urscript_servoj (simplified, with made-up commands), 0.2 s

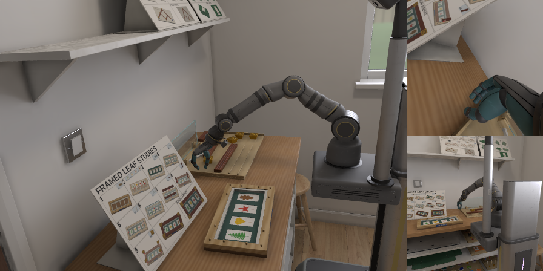R joints 4 47 27 77 -29 24 9, 630 166 65, 0 0 -100, 93 37 0, 18, tips 12 24 104, 18 55 105, 4 55 105. Torso joints 558. Base. Camera 170 1364 702, 32 -88 -36, -95 -32 -7
servoj([0.0739, 0.8206, 0.4701, 1.3453, -0.5020, 0.4225, 0.1588])
rq_move(198)
set_thumb([0.012, 0.024, 0.104])
set_index([0.018, 0.055, 0.105])
set_middle([0.004, 0.055, 0.105])
set_torso([0.558])
set_base([0.000, 0.000, 0.0000])

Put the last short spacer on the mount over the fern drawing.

servoj([0.0684, 0.8165, 0.4353, 1.3314, -0.4991, 0.4292, 0.1989])
rq_move(197)
